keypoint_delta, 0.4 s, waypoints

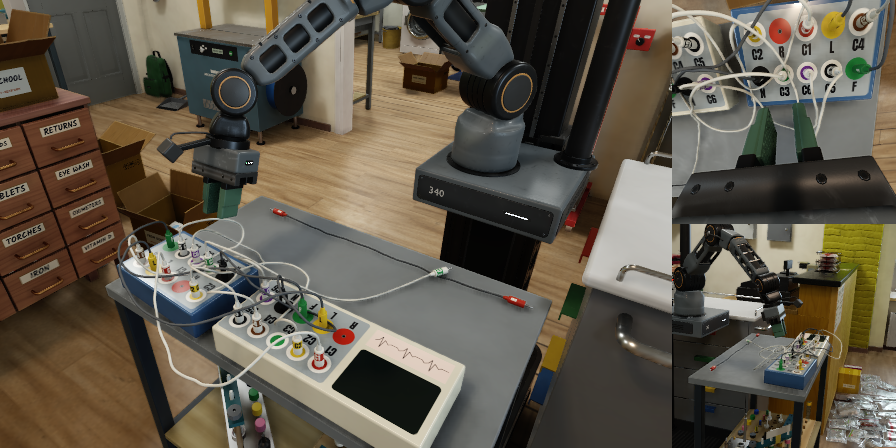R -190 377 654, -17 95 -27, -85 0 53, 21. Base. Camera 1372, 0 53 85, 100 -1 0

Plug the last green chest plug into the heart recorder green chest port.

R543441486536512558539512563
